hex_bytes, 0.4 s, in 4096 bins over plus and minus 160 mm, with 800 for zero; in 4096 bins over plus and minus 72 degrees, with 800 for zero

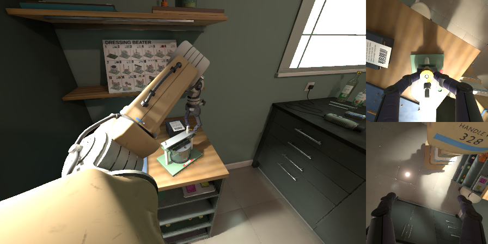R 308 142 -152, 0 100 0, -49 0 87, 126, tips 0 -74 146, 0 74 147. L 49 400 601, 0 100 0, 68 0 -73, 26, tips 0 21 145, 0 -21 146. Base. Head 61 31. Camera 567, 0 52 86, 100 0 0

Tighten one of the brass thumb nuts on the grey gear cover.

8008008008008008000008008008008008008007FD8067FA7FB80BCADCA180084780E800792819800800800800800
